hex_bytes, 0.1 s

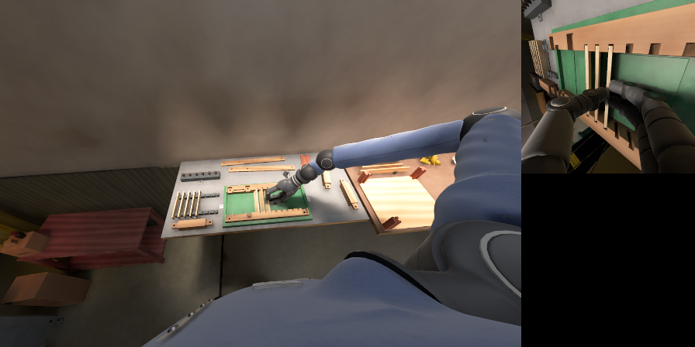R 44 793 476, -64 77 -6, 76 64 7, 0, tips 0 -12 176, 15 10 178, -15 10 178. Base. Head -15 50. Camera 836, 0 77 63, 100 0 0

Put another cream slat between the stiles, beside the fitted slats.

800800800800800800FE68007F17F480081C80180081B801800800800800800
